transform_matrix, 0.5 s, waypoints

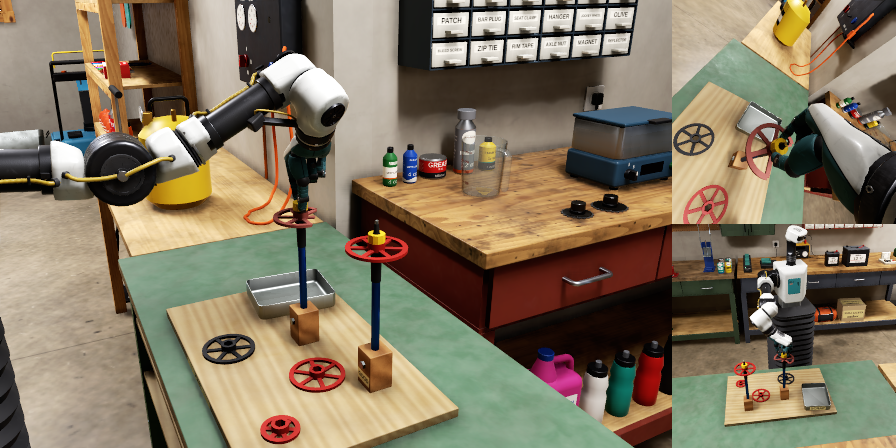R 655 -239 303, 1 0 -100, 31 95 0, 12, tips 16 27 124, 15 64 126, 7 45 63, -11 43 56, -22 42 51. Base. Camera 129 -1136 650, 52 78 -35, 83 -56 -1
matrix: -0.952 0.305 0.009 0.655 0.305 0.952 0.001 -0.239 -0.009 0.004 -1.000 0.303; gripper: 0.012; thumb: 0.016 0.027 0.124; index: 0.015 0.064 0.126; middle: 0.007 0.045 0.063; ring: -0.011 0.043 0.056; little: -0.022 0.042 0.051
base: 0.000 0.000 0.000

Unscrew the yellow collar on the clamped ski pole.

matrix: -0.788 0.616 -0.005 0.655 0.616 0.788 0.000 -0.241 0.004 -0.003 -1.000 0.305; gripper: 0.020; thumb: 0.017 0.023 0.124; index: 0.015 0.069 0.126; middle: 0.007 0.044 0.063; ring: -0.010 0.043 0.056
